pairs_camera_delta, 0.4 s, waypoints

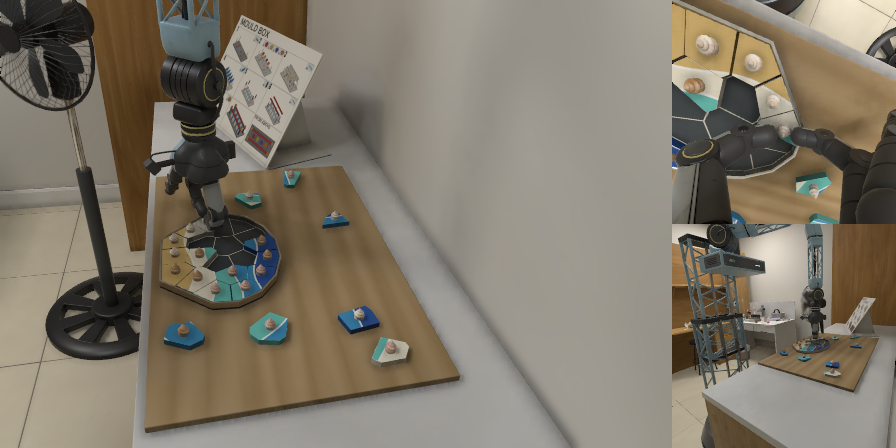R -253 -11 1056, -6 83 55, -53 -49 69, 15, tips 0 -20 158, 30 123 159, 0 18 160, -30 122 160. Base. Camera 615, 6 -84 -54

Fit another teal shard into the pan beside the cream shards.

position x=+4 y=-20 z=-9 rotation rx=+0.1 ry=-0.8 rz=-0.6 grip=+2 thumb thumb_x=+0 thumb_y=-1 thumb_z=+0 index index_x=+0 index_y=+3 index_z=-3 middle middle_x=+0 middle_y=+1 middle_z=+0 ring ring_x=+0 ring_y=+2 ring_z=-2 | base forward=+0 left=+0 turn_left=+0.0
